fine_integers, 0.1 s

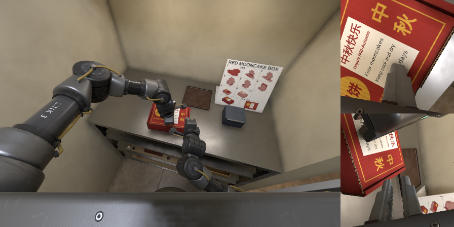R 497 -89 996, 87 1 -49, 49 -7 87, 14. L 545 -7 937, 24 -14 -96, -97 -4 -24, 0. Base. Head 0 54. Camera 123 0 1592, 58 0 -81, 0 -100 0
49671,-8901,99606,16425,15348,9689,1400,54516,-701,93723,-21829,21231,-4205,0,0,0,0,-8,9504

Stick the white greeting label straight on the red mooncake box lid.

49674,-8896,99588,16438,15368,9664,1400,54527,-701,93309,-21831,21230,-4207,0,10,-1,1,18,9487
